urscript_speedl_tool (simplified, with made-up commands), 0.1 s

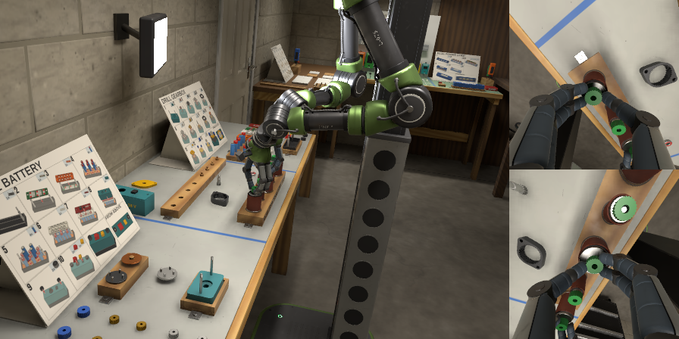R 83 542 1405, 0 100 0, 95 0 30, 16, tips 0 -18 144, 12 15 145, -12 14 146. L 46 542 1249, 0 100 -1, -62 1 78, 19, tips 0 19 145, 12 -18 146, -12 -17 147. Base. Camera 648, 3 36 93, 100 -8 0

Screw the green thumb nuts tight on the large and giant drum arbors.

right: speedl(in_tool([0.010, 0.008, 0.005, 0.00, -0.03, 1.85]), a=5)
right: rq_move(254)
right: set_thumb([0.000, 0.000, 0.000])
right: set_index([0.000, 0.000, 0.000])
right: set_middle([0.000, 0.000, 0.000])
left: speedl(in_tool([0.001, 0.004, 0.007, 0.04, 0.03, 1.85]), a=5)
left: rq_move(251)
left: set_thumb([0.000, 0.000, 0.000])
left: set_index([0.000, 0.000, 0.000])
left: set_middle([0.000, 0.000, 0.000])
set_base([0.000, 0.000, 0.00])
